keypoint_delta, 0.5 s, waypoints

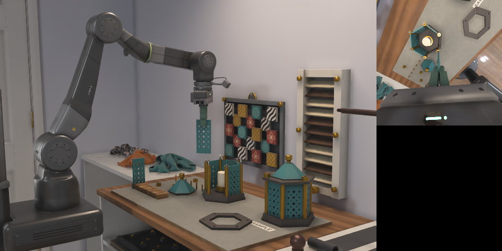R 53 202 1690, 0 100 0, -26 0 -96, 3. Base. Camera 1325, 0 12 99, 100 1 0

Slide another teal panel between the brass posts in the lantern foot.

R544543470503500494500500504 B500500500
